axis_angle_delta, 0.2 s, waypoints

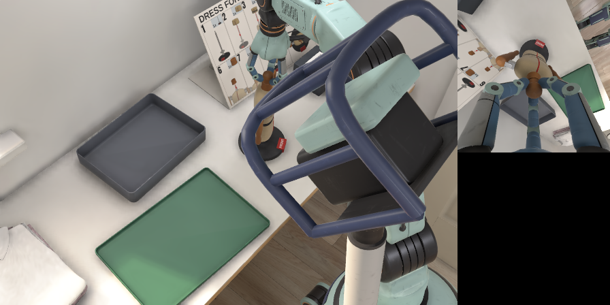R 456 -195 266, 0 -1 -100, -39 92 0, 18, tips 0 -17 146, 15 9 146, -15 8 146. Base. Camera -140 618 1218, 41 -46 -78, -74 -68 1

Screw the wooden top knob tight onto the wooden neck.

position: -0.1 0.1 0.0; rotation: 0.00 0.00 -1.00 27.0; gripper: 0.3; thumb: 0.0 2.1 -1.1; index: -2.5 -1.5 -1.8; middle: 2.4 -1.3 -1.6
base: 0.0 0.0 0.0
